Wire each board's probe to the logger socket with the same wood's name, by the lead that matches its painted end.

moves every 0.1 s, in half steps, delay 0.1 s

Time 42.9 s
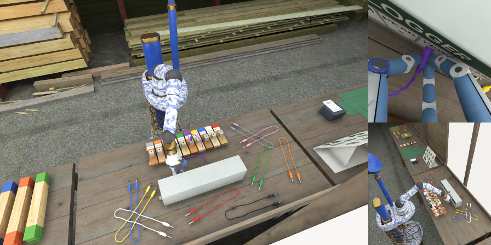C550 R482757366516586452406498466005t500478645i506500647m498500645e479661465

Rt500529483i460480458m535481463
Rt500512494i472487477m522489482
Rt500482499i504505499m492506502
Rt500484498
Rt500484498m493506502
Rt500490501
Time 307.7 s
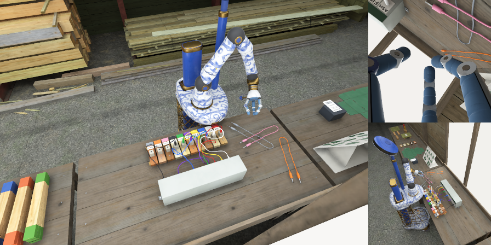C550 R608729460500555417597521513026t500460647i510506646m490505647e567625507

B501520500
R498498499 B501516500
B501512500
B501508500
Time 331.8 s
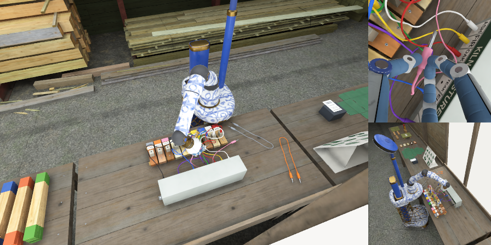C550 R517734393544586527550502413005t500479646i506501648m497502646e513641444

R509496498500438500500t500512495i479491486m517490488
R510496501501438498500
R510496501501438498500t500514494i477489484m519489486
R508496500500438500500t500512495i479491486m517490488
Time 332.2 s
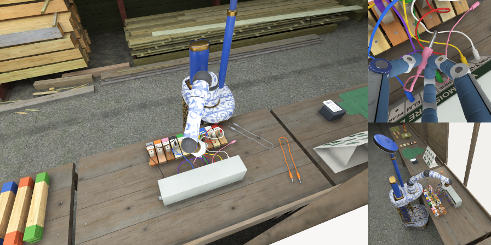C550 R518733393527586544584501446005t500479646i506501648m496502646e516646439

R508496500500438500500t500513494i478490485m518489487
R510498501499438498500i479491486m517490488
R508498502499438498500
R508496502501438498500i478490485m518489487
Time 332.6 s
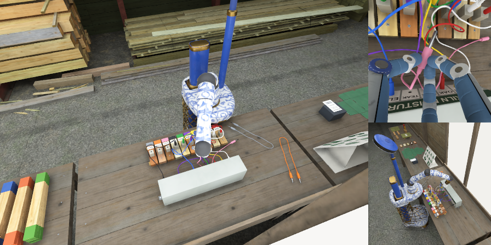C550 R519732394505586551600500491005t500479646i506501648m496502646e521647436

R508498502501438496500i479491486m517490488
R508498500501438496500
R506498502501438496500i478490485m518489487
R508498502501438496500i479491486m517490488
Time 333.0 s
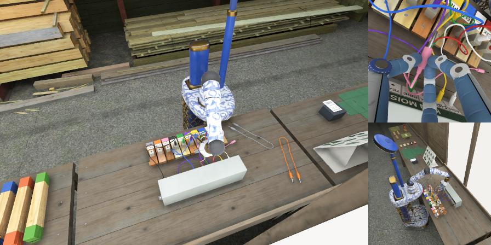C550 R520732394483586548592497538005t500479646i506501648m496502646e526645437

R506500502503438497500t500514493i477489483m519489485
R506500502503438497500t500516492i475488481m522488483
R503502503503438497500t500514493i477489483m519489485
R503500505503438497500t500516492i475488481m521488483
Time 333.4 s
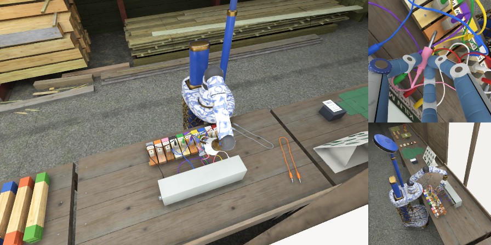C550 R521732394464586537564494576005t500479646i506501648m496502646e530641440

R501502504502438499500t500518492i473487479m523486481
R501504502504438499500
R499504502504438499500
R499504504504438499500
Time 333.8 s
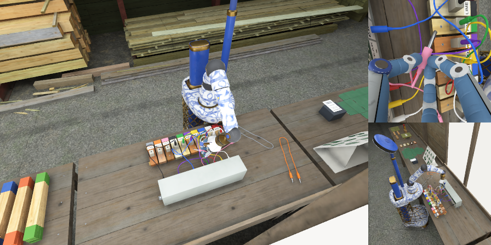C550 R521733394451585519522490597005t500479646i506501648m497502646e532635446

R496504505504438499500
R497506503504438499500
R495508503504438499500
R493508504504438501500
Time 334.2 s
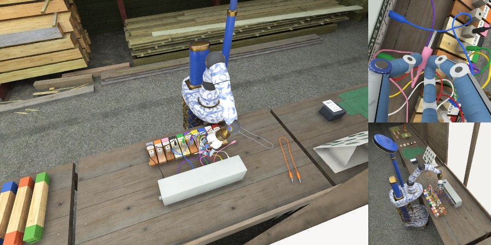C550 R520734394447585497475487596005t500479646i506501648m497502646e532630453

R491508503504438501500
R491510502504438501500
R489512501503440503500
R489514501503438503500
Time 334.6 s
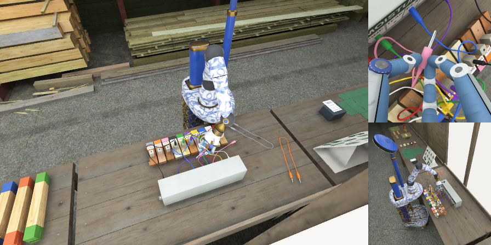C550 R518736394452584476434483573005t500479646i506501648m497502646e531625461

R487516500501438502500
R487518500501438502500e477492522
R485522500502438501500e471496514
R482526497500438500500e467502507
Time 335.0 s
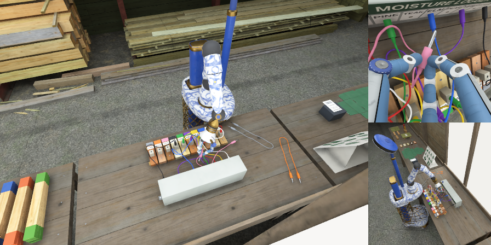C550 R516740393466584457408480534005t500479646i506501648m497502646e528623467

R481534494500438500500e447512496
R481542492500438500500e415524491
R486544485499446498500
R490544478499458498500
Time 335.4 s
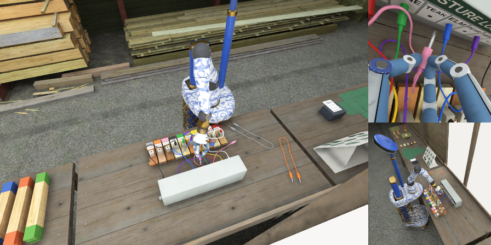C550 R512749392488584447403479490005t500479646i506501648m497502646e516625466

R496540478498474499500
R499530481498488499500
R501516490t500512495i479491486m517490488
hold
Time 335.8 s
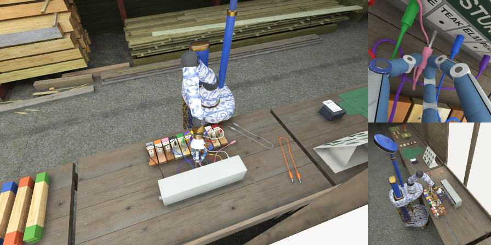C550 R512757388498584446406480473005t500479646i506501648m497502646e502633461

hold
hold
hold
R502498492
R503496484498502499500
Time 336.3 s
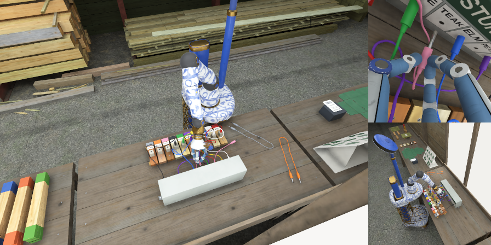C550 R512757387498584446406480473005t500479646i506501648m496502646e501634461

R503496482
R505498485
R503500489
R502500492
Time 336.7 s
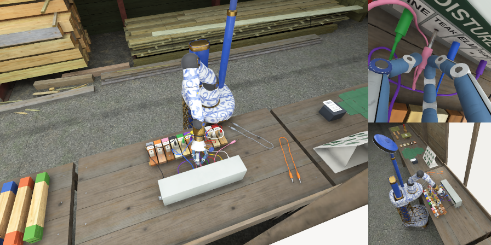C550 R513756384498583445405480474005t500479646i506501648m496502646e502634459

R501500496
hold
hold
R503500490t500515493i476489483m520488485
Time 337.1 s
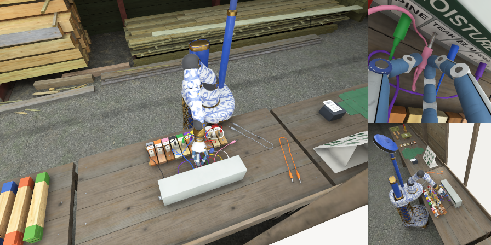C550 R513756383498583445405480474005t500479646i506501648m496502646e503635458

R505500483t500521489i469485474m527484477
R506500481t500522488i469485473m528484475
R506498479t500524487i467483470m530483472
R509500478t500526486i464482466m533481468
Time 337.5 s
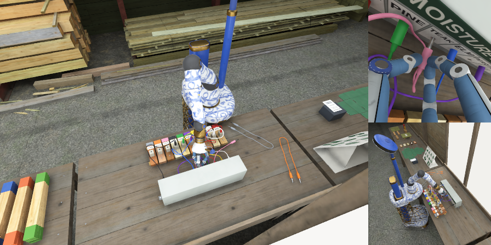C550 R514756381498584445405480474004t500480645i506501648m496502646e504635457

R508500480t500528483i462480460m535479463
R509500478t500529482i461479458m537479460
R509500476498500501500t500529482
hold
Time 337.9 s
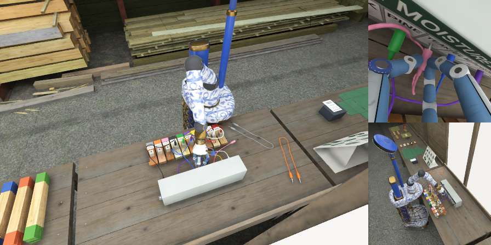C550 R515756378498584445405481474003t500481644i504502647m495503647e507635455

hold
hold
R503498489
hold
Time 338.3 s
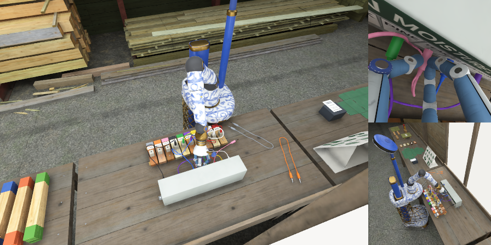C550 R515756377497583445405480475003t500481644i504502647m495503647e508636454

R501500496
R497500503
hold
hold
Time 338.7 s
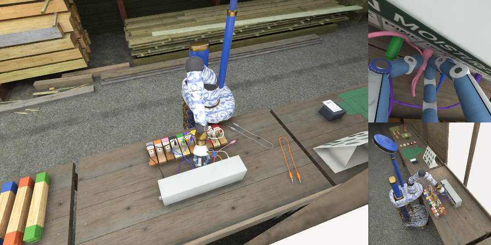C550 R515756377497583445405480474003t500481644i505502648m496503646e507636454

R499498502
hold
Rt500511494i474486477m524485479
Rt500483499i506505499m494503500
Rt500485498
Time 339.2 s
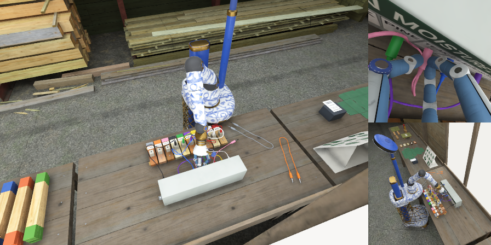C550 R515756377497583444405480475004t500481644i505501648m496503646e506636454

Rt500485498i504505500
Rt500487501
Rt500494503
Rt500498504
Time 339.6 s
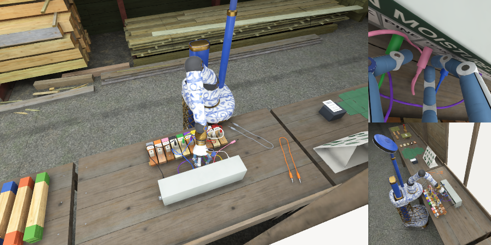C550 R515756377497583444405480475024t500463643i510505647m490505646e506636454

Rt500500505
Rt500501505
Rt500501503
Rt500501501
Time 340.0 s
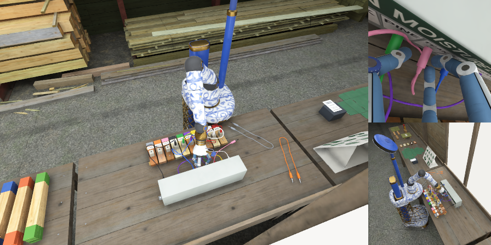C550 R515756377497583444405480475025t500462648i510505647m490506646e506636455

Rt500500497
Rt500499497
R499496502500502500500t500498498
R502480513500508500500
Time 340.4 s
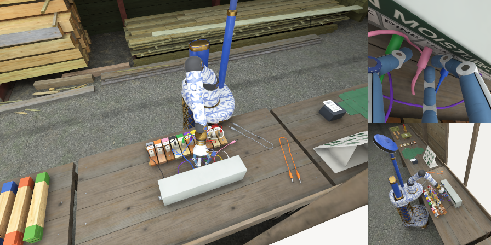C550 R515756377497583444405480475024t500463647i510505647m490506646e506636454

R507462525498518501500
R519452535493538502500t500499500
R527450535491558503500e587460524
R536456534491568503500e587472516
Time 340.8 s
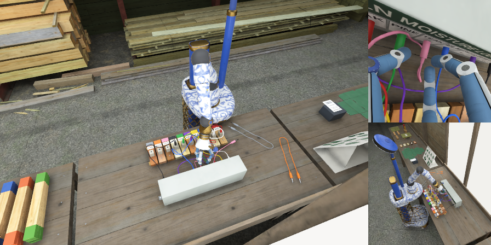C550 R517748383485581443402479496025t500461647i510505647m490506646e515629459

R541462531490570505500e574484506
R543468530490570505500
R544472528491572503500
R541478525491572503500
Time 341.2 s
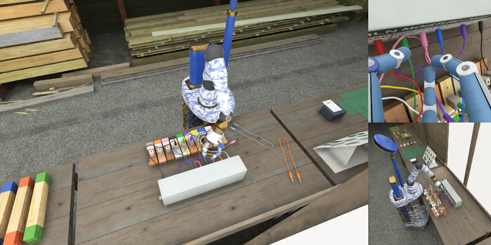C550 R525739390456576452414479547026t500461647i510505647m490506646e531625461

R537482522490570505500
R536486519490570505500
R535490517491572503500
R529492515491570503500
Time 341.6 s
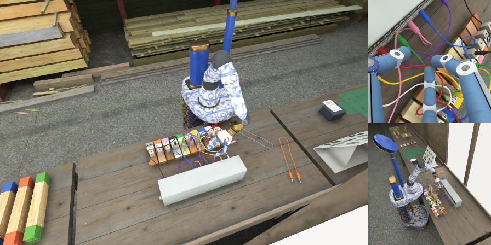C550 R533735396435572476451483585026t500461647i510505647m490506646e539629454

R527496514491570503500
R526498512491570503500
R522500511490570505500
R520500510490568505500
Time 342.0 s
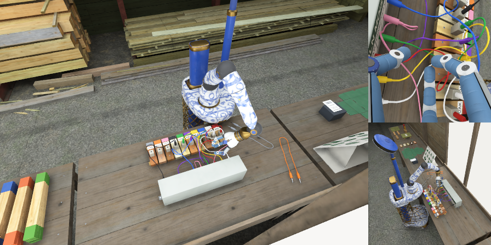C550 R538734400429570508502490599026t500461647i510505647m490506646e545637445

R520500510491568503500
R519500512489568503500e494532471
R519500512489568503500
R517500512491568503500
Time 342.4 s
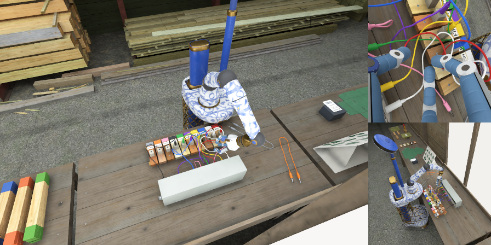C550 R543734403440570538552499585026t500461647i510505647m490506646e546644438

R517500513491570503500
R519500514489570503500
R519498514489568503500
R518500516489568503500
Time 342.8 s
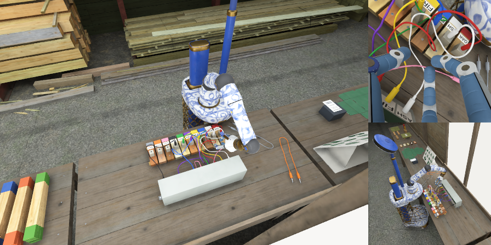C550 R548734407464573558588506547026t500461647i510505647m490506646e543648435

R520504517489570503500
R521506519491570502500
R523510522489568501500
R526516525489568503500
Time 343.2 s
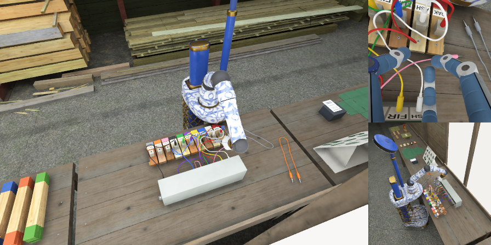C550 R554736411495578563599510496026t500461647i510505647m490506646e538645437

R530522526489570503500
R535532529489570503500
R538540532489568503500
R543548538489568501500
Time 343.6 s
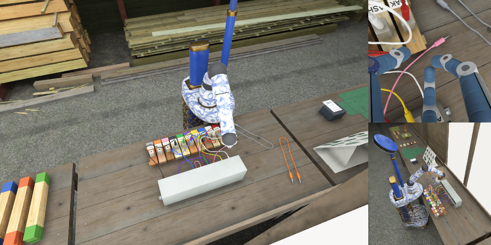C550 R562742416523583551583510445026t500461647i510505647m490506646e534638443

R542554540489566501500
R533556535491550503500
R524554530493530502500
R514546523496514501500
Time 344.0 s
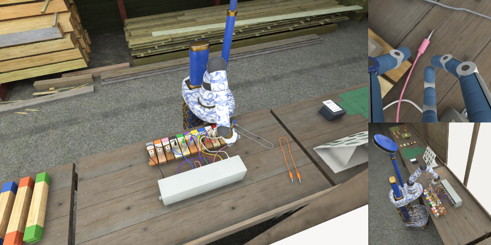C550 R571754423540586531553506415026t500461647i510505647m490506646e533633449

R504534514
R502518507
hold
hold
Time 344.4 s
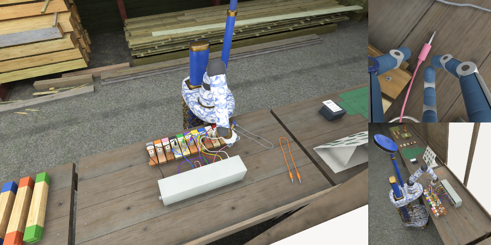C550 R572760426541587529550505413026t500461647i510505647m490506646e533635446

hold
R505520504501500498500t500505500i495498500m504498500
R511538505501502498500
R510540503t500505500i495497500m504498500
R507534504t500505500i496498500m504497500
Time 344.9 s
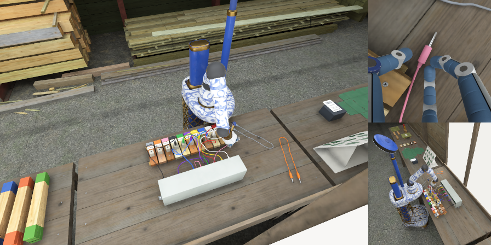C550 R573764426542586529549505413020t500464647i507504647m492505647e532638443

R503524503t500505500i497498499m504498500
R502516501t500505500
Rt500505500
Rt500505500
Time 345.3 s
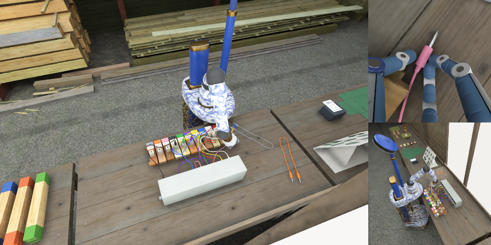C550 R574770427542586528549505413012t500470647i509502649m497501646e532642439

Rt500506500
Rt500506500
Rt500506500
R502506501t500505498i489497495m504498498
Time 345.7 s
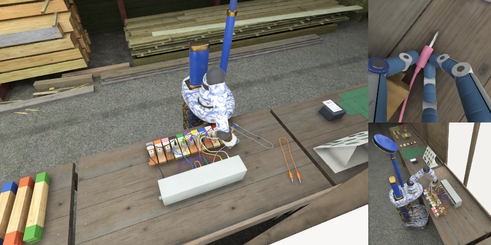C550 R574770427542586529549505413010t500474647i509502649m497502646e532642439

Rt500512495i480491488m513492491
Rt500519491i472487480m521488484
Rt500519491i471486478m522487482
Rt500519491
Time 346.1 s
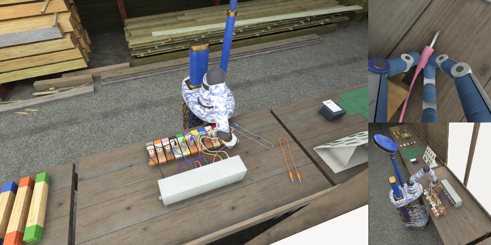C550 R574770427542586529549505413007t500476646i508501648m498501645e532642439

R501500498500502500500m522488482
R491482495501506498500
R476458489501514498500
R458436481501532496500t500513495i477491485m516491489
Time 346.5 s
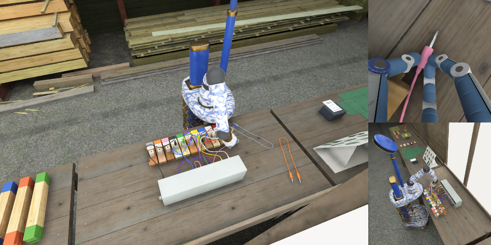C550 R574768426543586528547506412006t500477646i508500648m498501645e531641440

R445424475504548493500i478491486
R431420471509554490500i477490484m517491487
R426420467512556489500t500516493i474489482m519489485
R425420465514554489500t500518492i472488480m521488483
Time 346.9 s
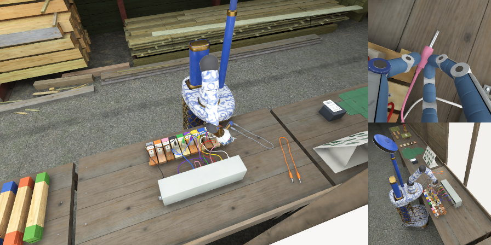C550 R562753421553583516518507402006t500477646i508501648m498501646e524631453

R421422464514552488500t500518491i471487478m522488482
R418430461517552486500t500518491
R414438459519552485500
R414446459520550483500m522487482
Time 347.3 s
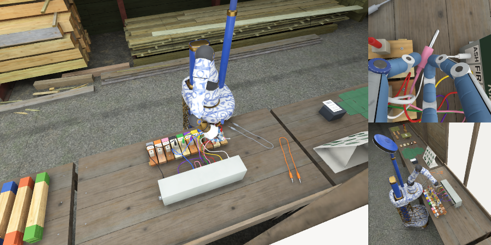C550 R545736412564577500479518404006t500478646i508501648m498501645e519626463

R414456459522550482500
R414466459525550480500
R412472459525548480500
R410478458527546481500
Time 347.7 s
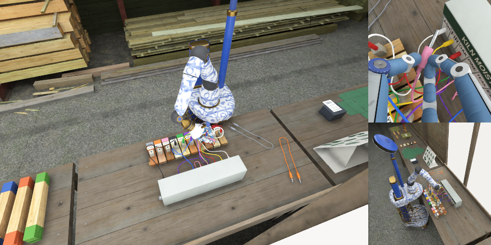C550 R527725403571569487449538423006t500478646i508501648m498501645e513628463

R411484456527546479500
R411492456527546479500
R409498456528544477500
R412500461530542478500
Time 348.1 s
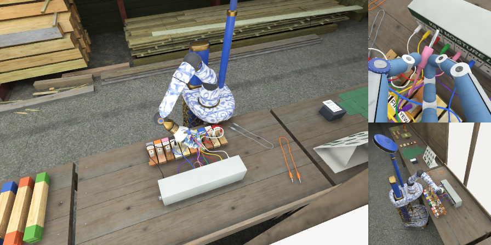C550 R507721393575562475435560454005t500478646i508501648m498501645e503635458

R417502464530542478500
R425502471530542476500
R432502477530542476500
R438502483532542476500
